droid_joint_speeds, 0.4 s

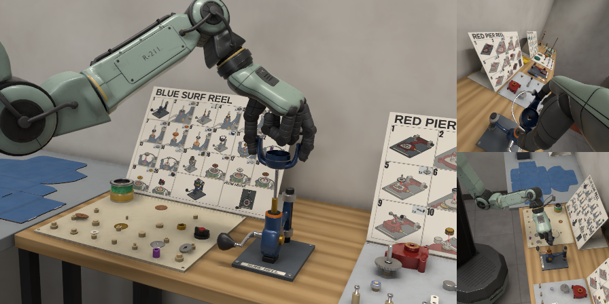R joints -21 24 96 -27 -90 58, 701 157 222, 15 16 -98, 77 -64 1, 52, tips 20 7 149, 19 101 149, 8 54 75, -14 51 67. Torso joints 730. Base. Camera 360 -660 440, 28 93 -25, 96 -28 5

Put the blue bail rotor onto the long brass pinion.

[-0.01, -0.05, -0.10, -0.02, 0.12, 0.09, 0.68, 0.000, 0.000, 0.000, 0.000, 0.000, 0.000, 0.000, 0.000, 0.000, 0.000, 0.000, 0.000, 0.000, 0.000, 0.000, 0.000]
